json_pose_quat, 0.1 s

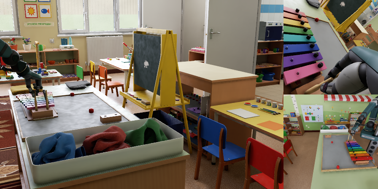R 214 426 146, 1 5 -100, 35 94 5, 0, tips 15 37 124, 16 56 126, 7 44 68. Base. Camera 1122 -930 534, -24 94 -25, 97 25 0
{"arm": {"position": [0.214, 0.426, 0.146], "rotation": [0.003, 0.176, 0.984, 0.024], "gripper": 0.000, "thumb": [0.015, 0.037, 0.124], "index": [0.016, 0.056, 0.126], "middle": [0.007, 0.044, 0.068]}, "base": [0.000, 0.000, 0.000]}

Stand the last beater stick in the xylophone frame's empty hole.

{"arm": {"position": [0.215, 0.426, 0.145], "thumb": [0.015, 0.038, 0.124], "index": [0.016, 0.055, 0.126]}}
